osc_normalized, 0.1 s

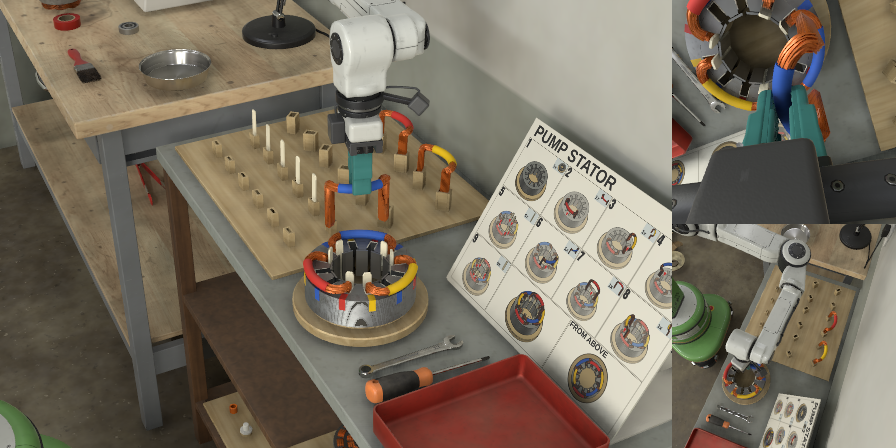R 610 -358 204, -1 -2 -100, 37 93 -3, 14. Base. Camera -132 -1470 1007, 44 71 -55, 84 -54 -1

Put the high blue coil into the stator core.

[-0.099, -0.147, -0.002, 0.004, 0.006, -0.103, 1.00, 0.000, 0.000, 0.000]
